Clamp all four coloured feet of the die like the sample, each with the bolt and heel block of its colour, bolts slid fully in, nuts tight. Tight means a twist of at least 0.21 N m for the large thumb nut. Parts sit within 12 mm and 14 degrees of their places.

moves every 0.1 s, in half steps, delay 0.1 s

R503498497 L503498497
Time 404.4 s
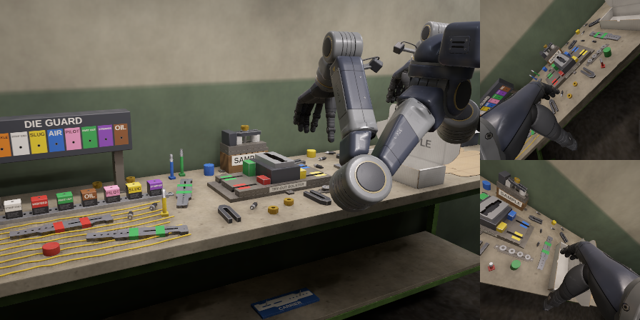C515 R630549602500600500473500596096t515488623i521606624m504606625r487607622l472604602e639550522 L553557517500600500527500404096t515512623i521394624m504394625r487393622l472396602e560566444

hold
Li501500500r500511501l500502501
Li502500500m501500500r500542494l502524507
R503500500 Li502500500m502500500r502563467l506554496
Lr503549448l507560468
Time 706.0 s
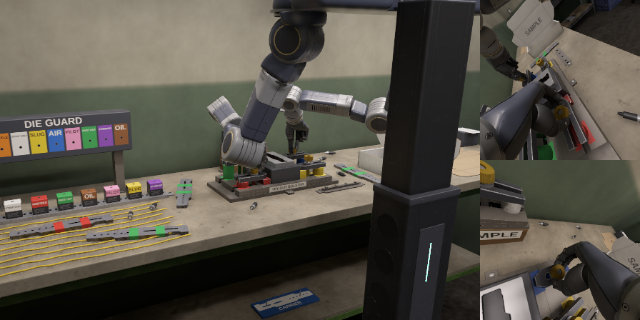C515 R551602653499600500543501590023t514528624i525566625m506566625r490541557l478541551e617561603 L514608604500600500406500467022t517473624i524436625m506435625r490458556l478459551e505569523

R500496500501604498500 L499496502500610500500
R500496500499604497500 L501496503500610500500e473430599
R501496498498574499500t507522493 L501496503500578500500
R500496496498532499500 L501494503498534499500t497481494
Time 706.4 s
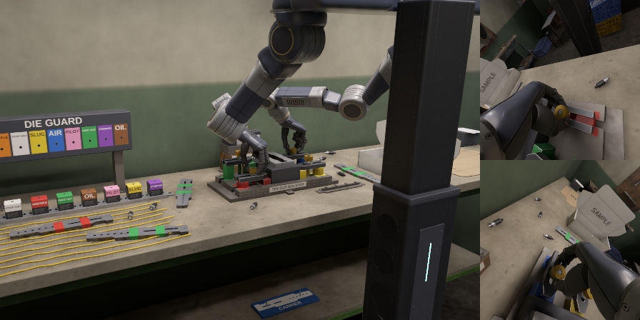C515 R551602654500600501593500537023t512529624i525566625m506567625r490543556l478541551e595551605 L513608604500600500410500544022t518472624i524436625m506435625r490457556l478459551e495555542

Rt509521493i497489497 L502494501499508502500
hold
Rt508519494i498490497m500492497 Lt495483495i498509497m500511496
Rt503509498i499495499m500496499 Lt498492498i499504499m500505498
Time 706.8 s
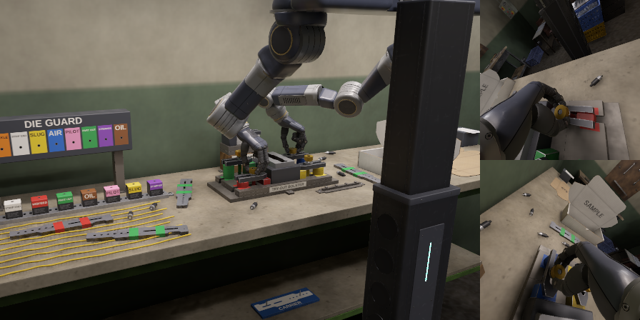C515 R551602653500600500595500531023t513529624i524567625m506567625r490543556l478541551e591548605 L513607604501600500414501550022t518472624i524435625m506435625r490457556l478459551e495553546

Rt499500500i501499500m500501500 L502496501t500501500i500499500m500499500
Rt499498500i500501500m500502500 Lt500502500i500498500m500498500
Rt499497500i500502500m500502500 Lt500503500i500498500m500498500
R503498499499470502500t500496500i500503500m500503500e529516504 L501498498499470502500t499504500i500497500m500497500
R503498499499426502500t501493500i500505500m500506500r500499502l500499502 L501500498499426502500t498506500i500494500m500494500r500502502l500501501
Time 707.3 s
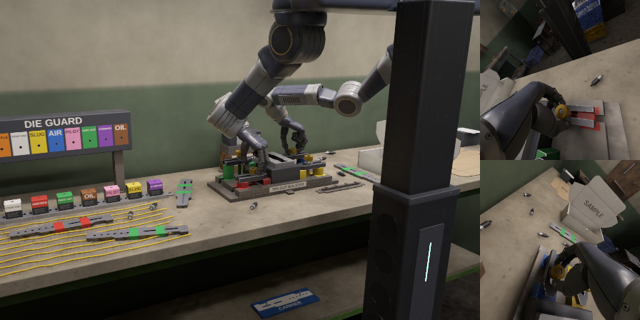C515 R550602654500600500595500531028t512527624i525569626m505570625r490543556l478541551e591548605 L513607604500600500414500550028t519475624i524432626m507432626r490457556l478459551e495553546

R505500496500400500500t502495500i499504499r500499504l500499503 L500500496500398500500t498504500i500494500r500502506l501502505
R504500493500392500500m501501500r500497505 L503498495500392500500t498502500i500497500r500500505l500501504
R504498493500390500500i499500500r500499506l501499505e603540489 L503498495500390500500t498500500r500501503l501501506
R504498497500388500500t501500500e603532484 L504500497499390502500r500500502
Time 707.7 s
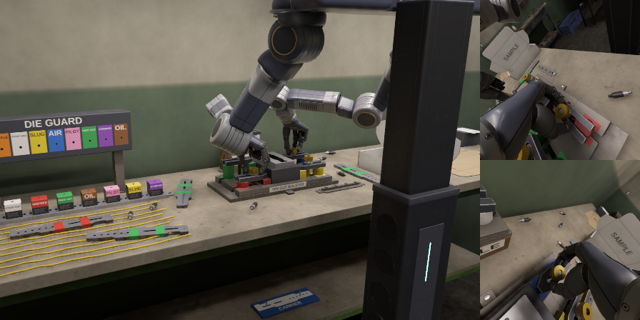C515 R551602654500600499556501583038t514521624i524573625m506575626r490541560l478540554e609558604 L513607604500600500401500486038t517480624i524426626m507426626r490459561l478460554e499564530

R503500499500388500500r500500504l500500503 L503500499499390502500t499500500i500501500r500500502l501501504
R503500499500390500500l500500502e588516479 L503498499500390500500r500500502l500500502
R503498499501392503500 L503498499500390500500r500500502
R502498501501392503500r500500501e568488509 L504500497499392502500r500500502
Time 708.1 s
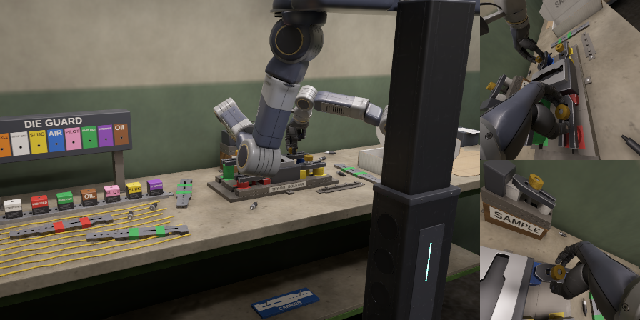C515 R551602653501600499476501597038t515521624i524573626m506573625r490540565l478540558e630564600 L513607604500600500444500417038t515480624i524427626m507426626r490459563l479461559e518574513

R502496501501418503500 L504498497502418501500m500501499
R503496504500460500500 L503498499502462501500r500501501
R500500500500490500500
R498500499
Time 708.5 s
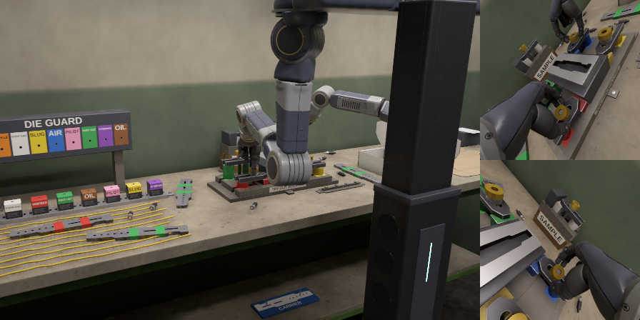C515 R551602653500600500427500568038t515521624i524573626m506573625r490540566l478539559e640562602 L514607604500600501498501400038t515480624i524427626m507427625r490459565l479461559e533577506

hold
hold
hold
R505498496 L506500497
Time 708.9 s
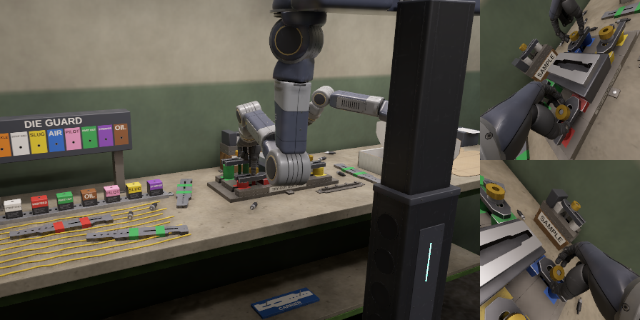C515 R551602653500600500427500568038t515521624i524573626m506573625r490540566l478539559e640562601 L513607604500600500498500400037t515480624i524427626m507427625r490460566l479461559e532577506

L506500497
hold
hold
R501500498t500504500i500495500m500495500 L497498496500498500500t500496500i500505500m500503500
R500500500500498500500t500505500 L495498497t500495500i500506500m500504500
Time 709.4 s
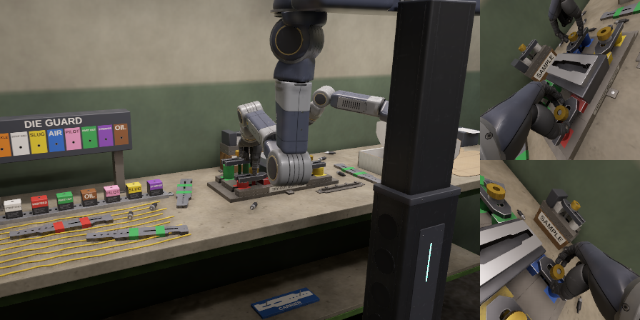C515 R551602653500600500427500568038t515521624i524573626m506573625r490540566l478539559e641562601 L514607604500600500498500400037t515480624i524427626m507427625r490460566l479461559e533577506

Ri500494500m500494500 L496498498i500506500m500504500
R501498498500498500500t500504500i500494500m500495500 Lt500496500i500506500m500504500
R501500498500500500500t500504500i500494500m500495500 Lt500496500i499501499m500504500
R502500496500502500500t500501500i500498500m500499500 Lt500496500i499500499m500502500
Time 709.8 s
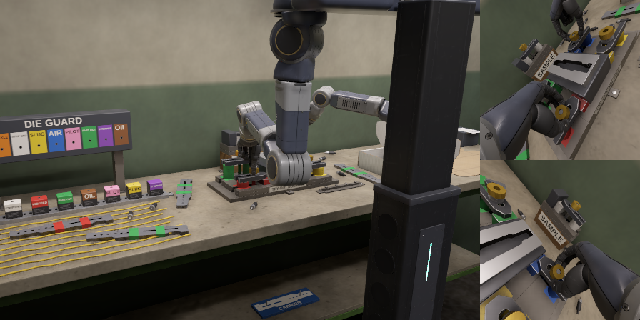C515 R551602653500600500426500567028t515525624i524568626m506567626r490540566l478539559e641562601 L514607604500600500499500400028t515475624i524432626m507431625r490460566l479461559e533577506

Rt501514496i499493497m500494497r500500498l501500499 Lt501488497i499509498m499505498r500499499l500500499
R502500496500504500500t503527491i498486495m499488494r500500497l500500497 L501500498500506500500t502478493i498515497m499510496r500500497l501500497
R502500496500530500500t504535486i497481493m499483492r500500497l501500497 L501500498500532500500t502476491i498516495m499511495
R502498496500560500500t505533486r500500497 L499498497500558500500t502475491i498516495m500511496r500500497l501499497
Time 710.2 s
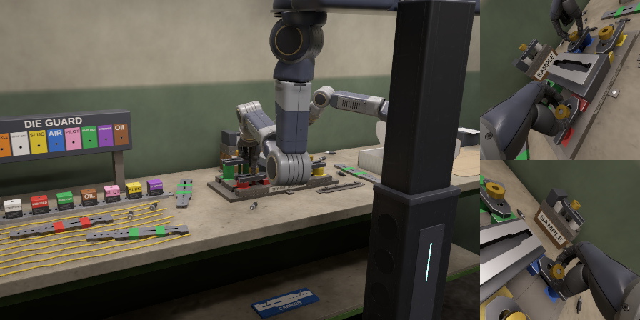C515 R552602653500600500427500569023t514528624i524566625m506566625r490540564l479540558e640562601 L514607604500600500497500400023t515472624i524434626m506434625r491460564l479461558e532577507

R501498498500574500500t507533486i497480493m499482492r500500497l501501498e458510494 L499498497500572500500t502474491i498517495m500512496r500500497
R501498498500576500500r500500497l500500498 L501498498500574500500t501471489i497519494m500513495l500500498
R501498498501574498500r500500497l500500498 L501498498500574500500t500468486i496520493m500515494r499500497l500500498
R502498496501570498500t510533486r500500497l500500498 L502498496500570500500t499466485i496521492l500500498e422476536
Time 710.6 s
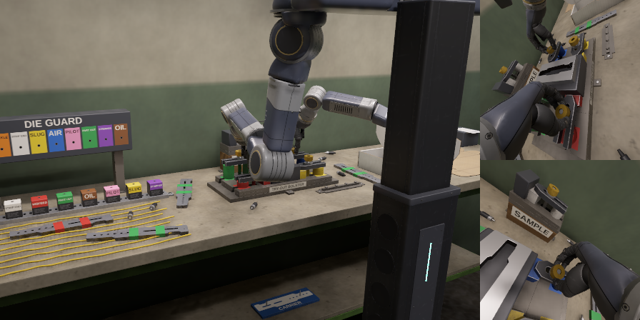C515 R551602653500600500462500592022t511529624i525565625m506566625r490540561l479540555e633565599 L513607604500600500457500410022t518471624i525434626m505435624r491460561l479460555e521575512

R504498497500544500500 L502498496500544500500r500499497l500499498
R504498497500518500500 L502498496500516500500t498467486r500499498l500499498
Rt513534486m499481492r500501498l500501499
hold
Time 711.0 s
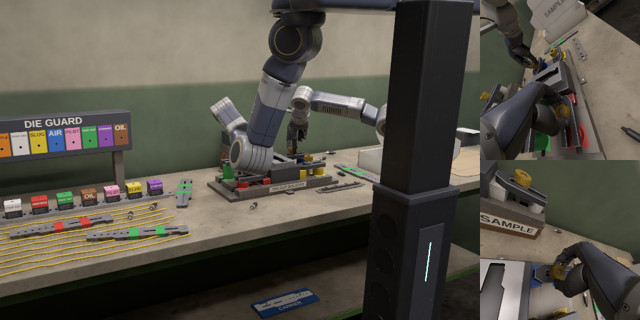C515 R551602653500600500501500600022t509528624i525564625m506566625r490540558l479540553e625564600 L513607604500600500425500434020t519470624i524434626m504435624r490459558l479459552e511572517

R504498497500504500500 L502498496500504500500t496467486r500499499l500499499
R504498497500528500500t513534485r499501499l500501499 L502498496500524500500
R502498496500548500500 L504498497500544500500
R501498498500538500500t513534485i494480493m501484493r499502499 L503498499500554500500t496468485r499498499
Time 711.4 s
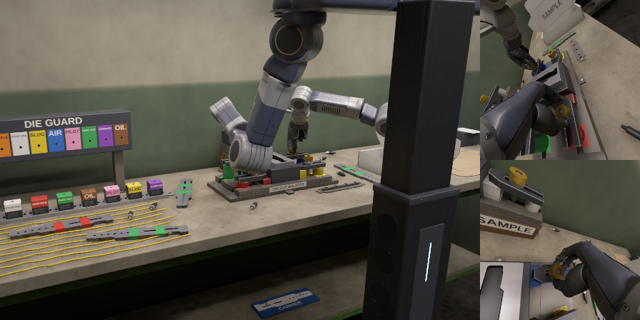C515 R551602653500600500509500600020t511529624i526564625m504564625r490541557l478541552e623564600 L513607604500600500421500439021t519470624i524434626m504435625r490459556l478458551e509571518

L502498496500552500500
L504498497500534500500t495468486
hold
Lt493468485m502515493
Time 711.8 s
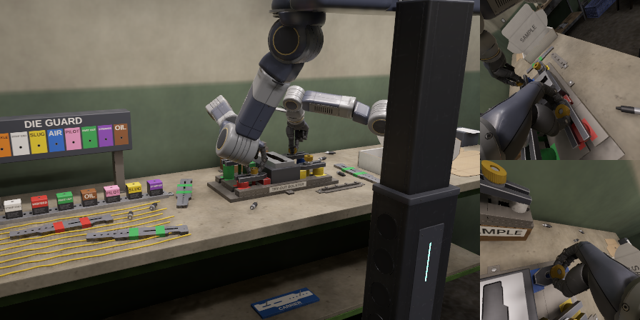C515 R551602653500600500525500597020t513529624i525564626m504565625r490543556l478542551e619562601 L513607604500600500405500469020t520470624i524434626m504435625r490457556l478458551e501566525

hold
Rt509525491i497484494m501486494 L501496498500504500500t492468485i497519493
Rt503509498i499494499m501495499 L500498500500524500500
Rt500499500i500501500m500501500 L500498500502546501500
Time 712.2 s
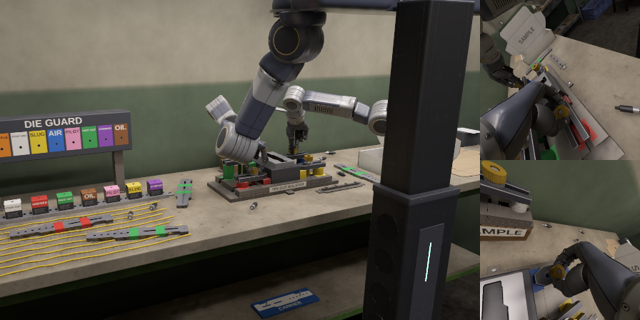C515 R551602653500600500525500597021t513529624i525565626m504565625r490543556l478542551e619562601 L513607603501600500405501470020t518471624i524436625m506434625r490457556l478458551e501566525

Rt500498500i499502500m500502500 L500496500502556501500
R504500497498494499500t500497500i499503500m499503500 L502496501500554500500
R501500498498454499500t500497500i499503500m499504500e540506496 L502496501500534500500t489468486
R499500497499412502500t501493500i499507499m501506500r500498504l501498502 L500496500t486468485m500514494
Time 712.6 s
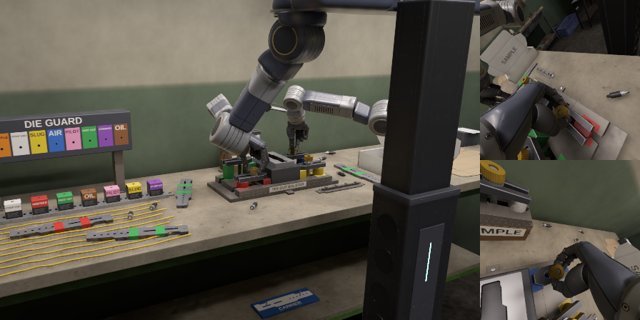C515 R551602653500600500524500597027t513526624i525568626m504567626r490543556l478542551e619562601 L514607603501600500400501505019t522470623i523436625m506435624r490457556l478458551e496561534

R502498496499392502500t502494500i499505499r500499504l500499503e584512483 L500496500501506503500
R502496496502396501500t502497500m502503499r500498507l501498506
R501496498502434501500i499500500l500499504
R500498500501476503500i500499500m501500500r500500503l500500502
